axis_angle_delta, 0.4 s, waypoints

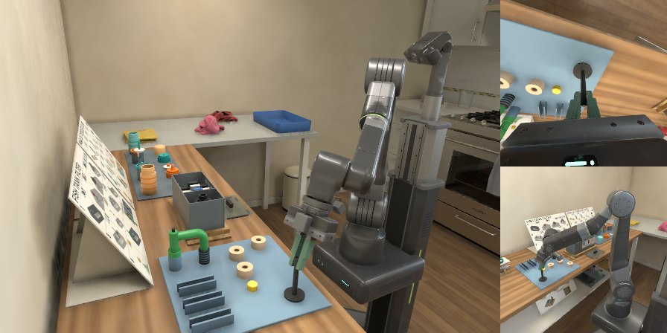R 484 200 100, 38 11 -92, -27 96 0, 10. Base. Camera 908 745 573, -45 -83 -34, -88 47 3

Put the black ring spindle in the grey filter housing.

position: 0.3 -2.6 6.5; gripper: 0.0
base: 0.0 0.0 0.0
